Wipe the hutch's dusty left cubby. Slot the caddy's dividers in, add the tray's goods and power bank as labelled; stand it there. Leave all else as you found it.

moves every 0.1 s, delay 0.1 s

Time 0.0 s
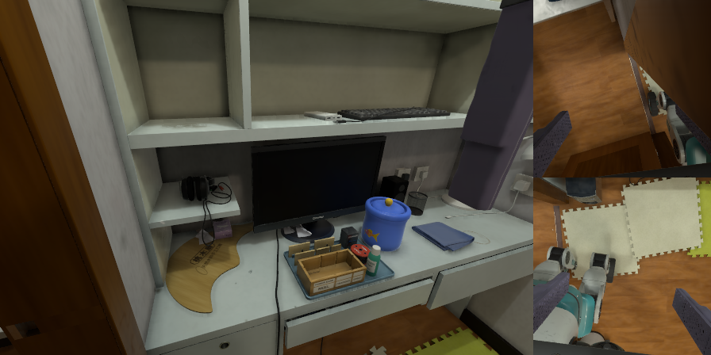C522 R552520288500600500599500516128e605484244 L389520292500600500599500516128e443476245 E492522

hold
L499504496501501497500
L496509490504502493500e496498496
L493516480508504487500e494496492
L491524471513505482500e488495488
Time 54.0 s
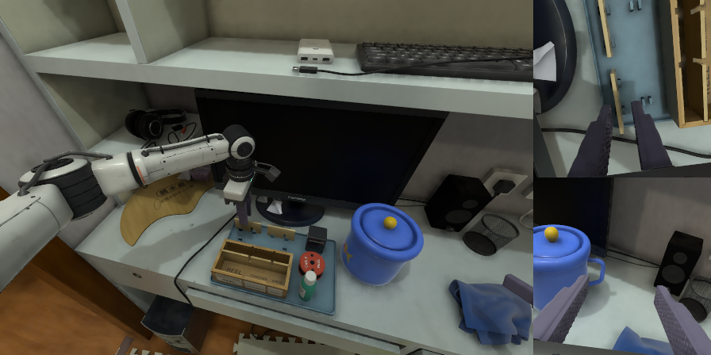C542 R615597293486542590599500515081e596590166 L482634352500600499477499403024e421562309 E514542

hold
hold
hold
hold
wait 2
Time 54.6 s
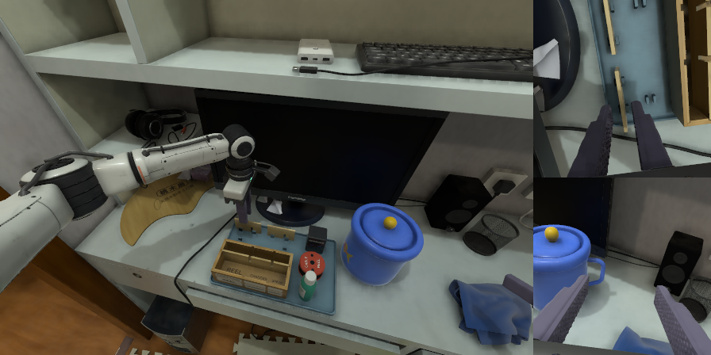C542 R615597293486542590599500515081e596590166 L482634352500600500477500403024e421562309 E514542

hold
L500505499
L500510499
L500515500
L501518500500500499500
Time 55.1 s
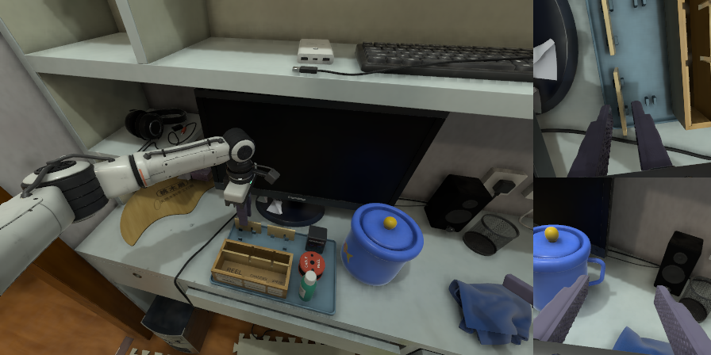C542 R615597293486542590599500515081e596590167 L482638352500600500477500403024e421563309 E514542

L500516500
L500511500500500500476
L500506500
hold
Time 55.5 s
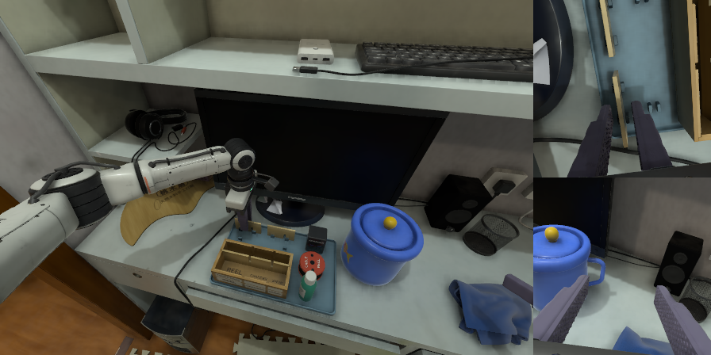C542 R615597293486542590599500515081e596590167 L482643352500600500477500403024e422566308 E514542

hold
L500500500
hold
hold
hold
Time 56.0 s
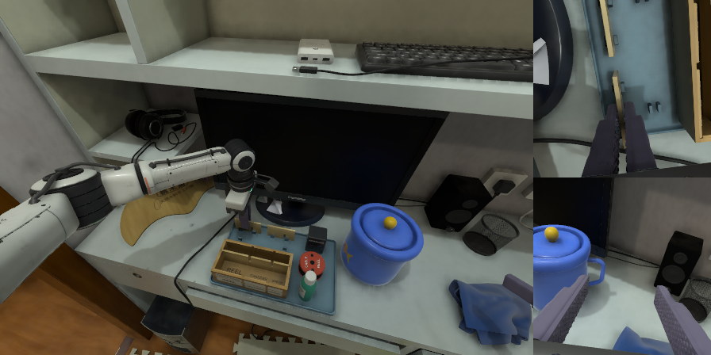C542 R615597293486542590599500515081e596590167 L482643352500600500477500403004e422566308 E514542

L500499500
L500492500e498493502
L500483500
L499472500
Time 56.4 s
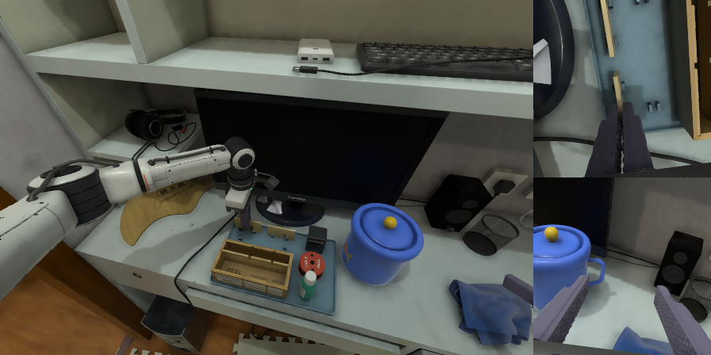C542 R615597293486542590599500515081e596590166 L482640352500600500477500403004e421563309 E514542

L500462499500499500500
L501463494499492500500
L502470487499483500500
L502484477499470500500
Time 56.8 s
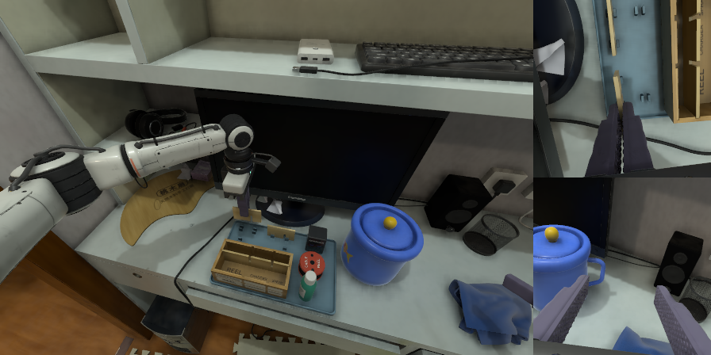C542 R615597293486542590599500515081e596590167 L482626350500600500486500401004e419559309 E514542

L503495468500459500500
L503502464499454500500e490507495
L504503464499453500500
L504504464499452500500
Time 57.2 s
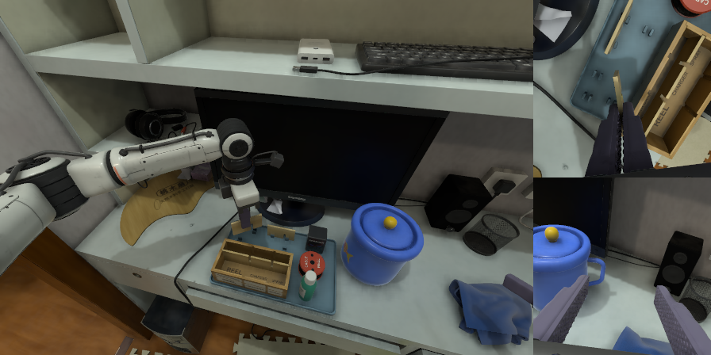C542 R615597293486542590599500515081e596590167 L484623334501600501554500416004e414561307 E514542

L504504464499453500500
L503504468499458500500
L502504474499465500500
L502503482499476500500
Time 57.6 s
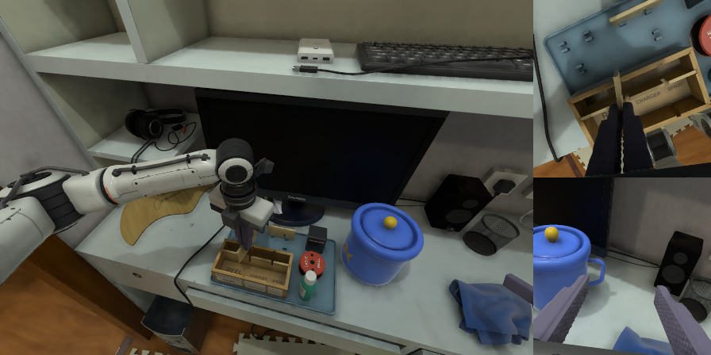C542 R615597293486542590599500515081e596590167 L486625321500600501591500458004e413565305 E514542

L501502489499485500500
L501501495499493500500
hold
hold
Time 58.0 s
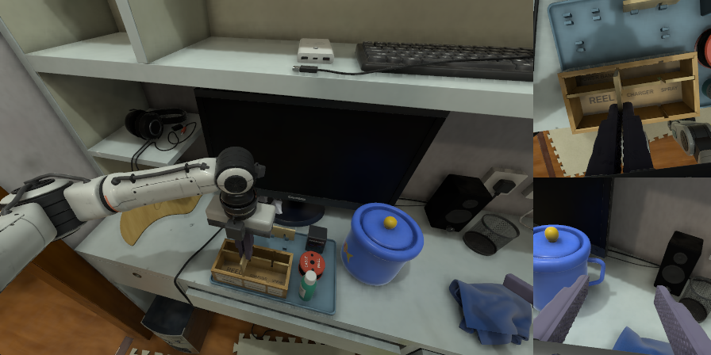C542 R615597293486542590599500515081e596590167 L486626317500600500597500477004e413568304 E514542

hold
L501503500500499500500
L501506500
L500509500
L500510500
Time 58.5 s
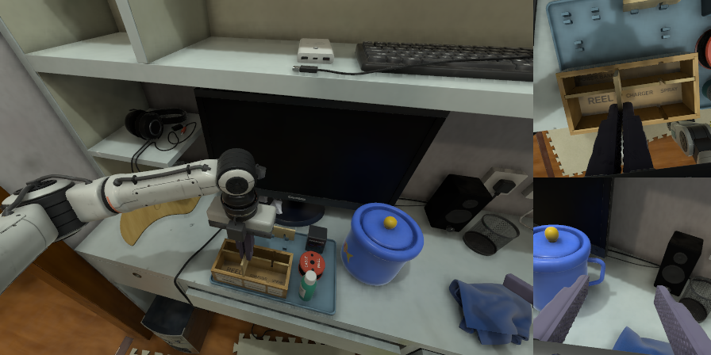C542 R615597293486542590599500515081e596590167 L486627317500600499597500478004e413569304 E514542

hold
L500503500
hold
hold
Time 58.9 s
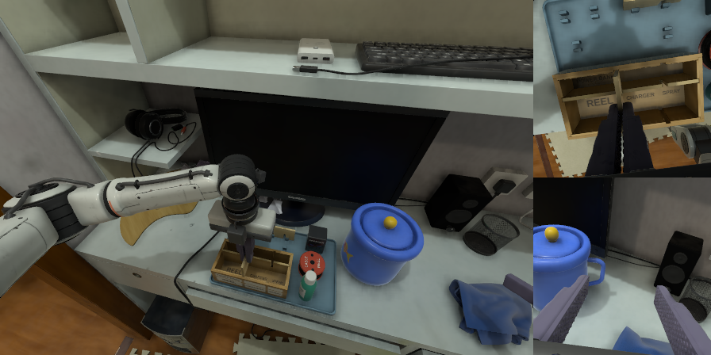C542 R615597293486542590599500515081e596590167 L486630317500600499597500477004e413570303 E514542

L500506500
L500513500
L500519500e499504497
L500521500
